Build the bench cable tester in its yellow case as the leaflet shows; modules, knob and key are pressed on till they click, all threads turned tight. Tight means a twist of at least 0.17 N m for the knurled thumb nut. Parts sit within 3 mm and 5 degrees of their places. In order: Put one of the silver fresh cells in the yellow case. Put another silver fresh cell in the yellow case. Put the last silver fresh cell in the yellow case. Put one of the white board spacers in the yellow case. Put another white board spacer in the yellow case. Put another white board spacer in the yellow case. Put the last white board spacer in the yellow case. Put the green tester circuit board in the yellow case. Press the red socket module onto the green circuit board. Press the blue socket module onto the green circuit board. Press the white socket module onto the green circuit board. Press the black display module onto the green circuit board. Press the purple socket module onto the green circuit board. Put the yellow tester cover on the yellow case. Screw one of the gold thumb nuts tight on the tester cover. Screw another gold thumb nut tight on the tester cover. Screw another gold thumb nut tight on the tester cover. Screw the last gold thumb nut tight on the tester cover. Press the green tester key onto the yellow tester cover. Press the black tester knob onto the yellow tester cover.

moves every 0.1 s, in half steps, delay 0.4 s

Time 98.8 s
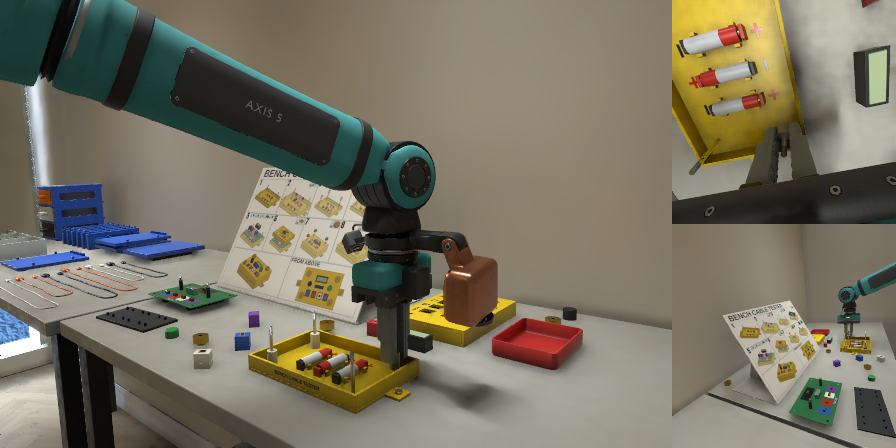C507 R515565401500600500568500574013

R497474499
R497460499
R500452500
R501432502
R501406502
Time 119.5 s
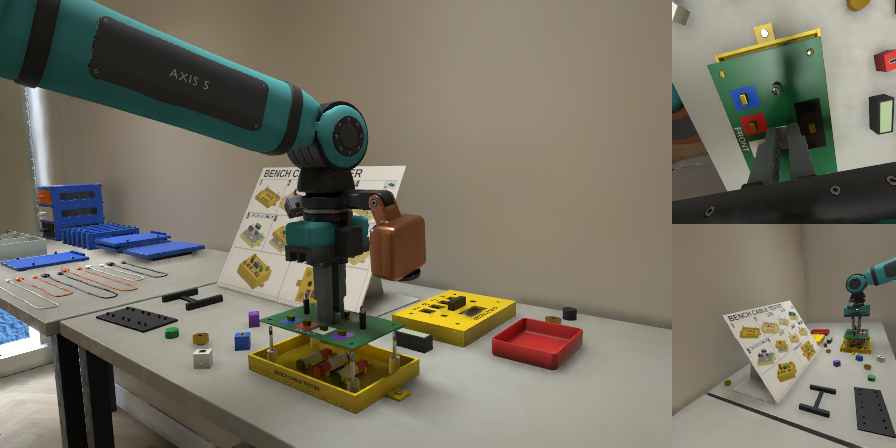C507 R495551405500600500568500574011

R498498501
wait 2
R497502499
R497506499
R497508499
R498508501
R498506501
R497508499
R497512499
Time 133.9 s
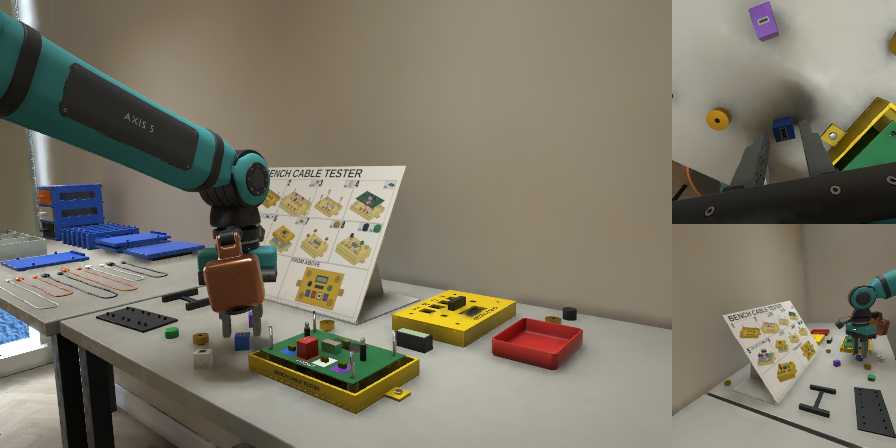C507 R461565429500600500600500506033

R497498499
R499488498
R499478498
R501464497
R502452495
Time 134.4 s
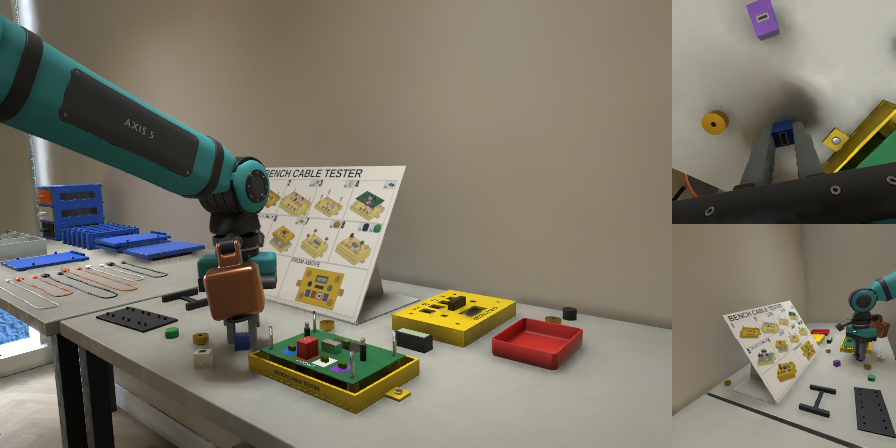C507 R461566429500600500600500506020

R514430485500498500500
R526414472500492500500
R541422454500474500500
R550442444500454500500
R547468447499436498500
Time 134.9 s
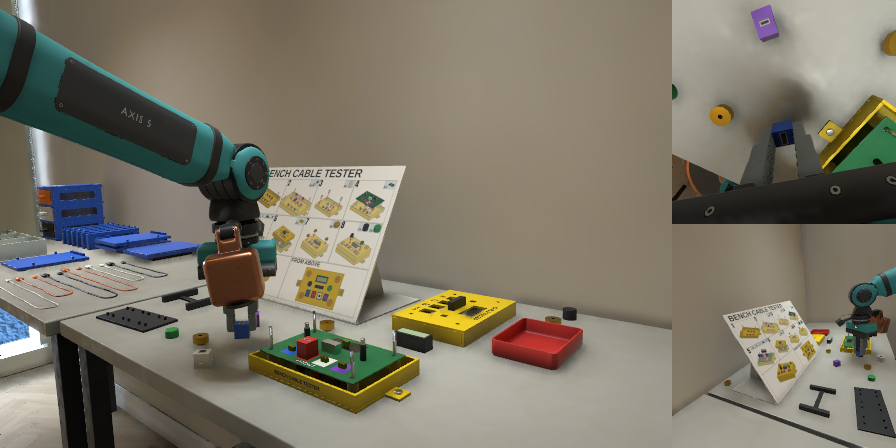C507 R462557428500600500600500507020

R542486456499426498500
R540498456499422498500
R546508450499424498500
R552522444499438498500
R549536447499458498500
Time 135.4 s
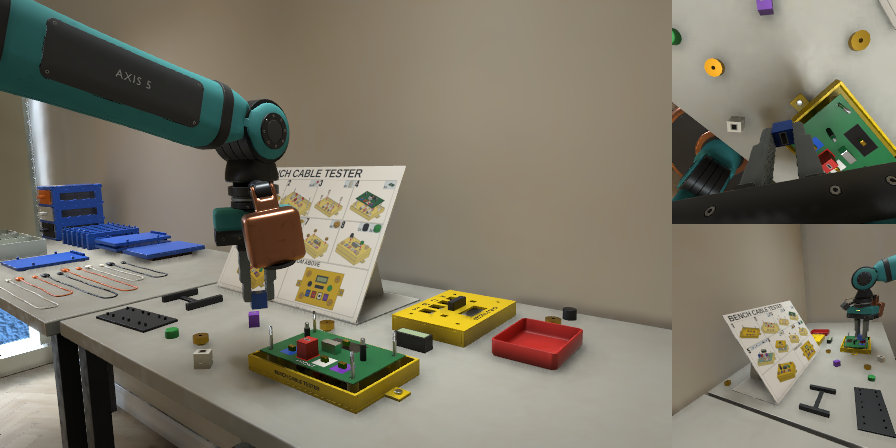C507 R472547418500600501590500544020

R535542460499478498500
R518538479
R504524492
hold
R497502499500500500500
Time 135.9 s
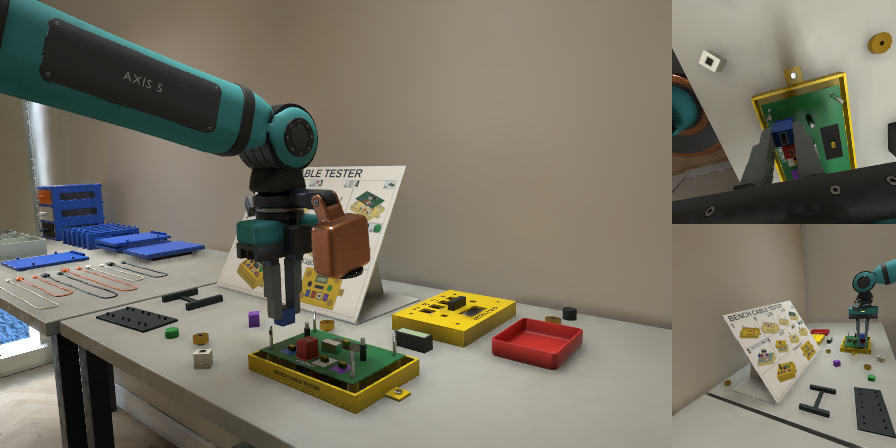C507 R481553408500600500569500573020

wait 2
R499502498
R499506498501500502500
R499508498
R499508498
R499508498
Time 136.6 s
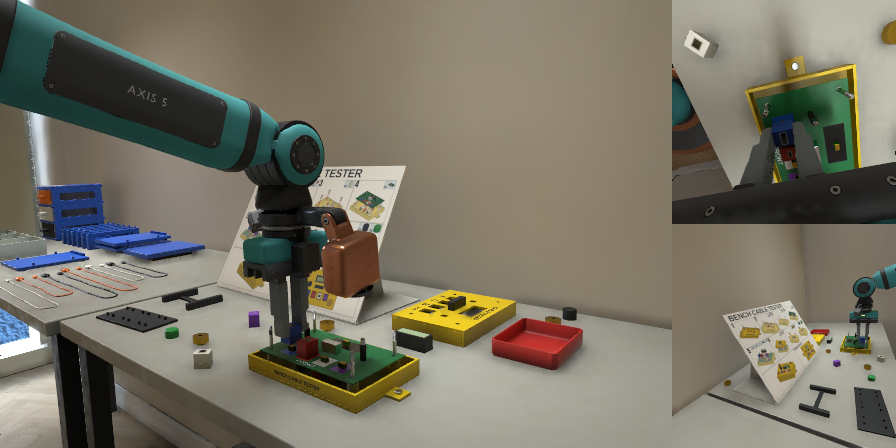C507 R482556407500600500568500573020

R499510498
R499514498
R499518498
R499524498
R499528498
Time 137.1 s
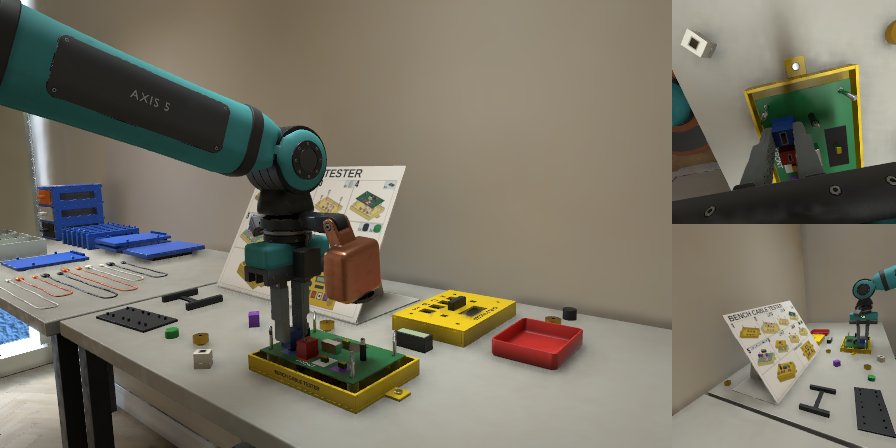C507 R482558407499600501568500574020

R499528498
R499530498
hold
R499528498
R499518498
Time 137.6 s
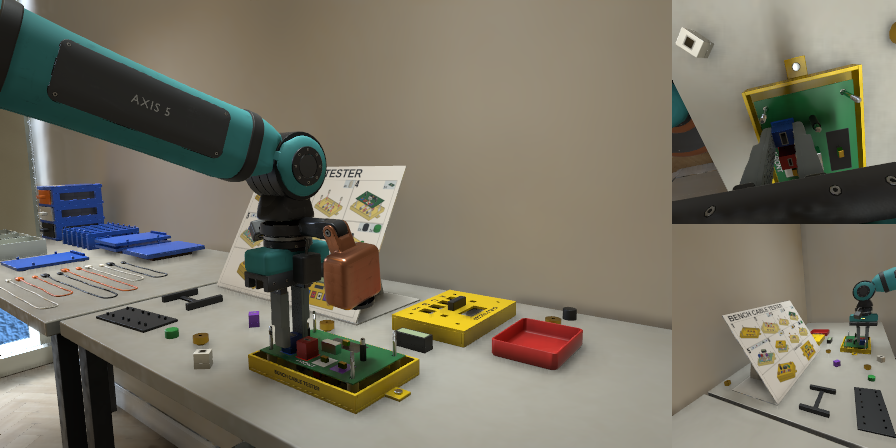C507 R482559407500600501568500574021

R499508498
R499506498
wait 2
R499502498
R499498498500500500510
R499498498500500500504
hold
R497496499
R497494499
R497488499
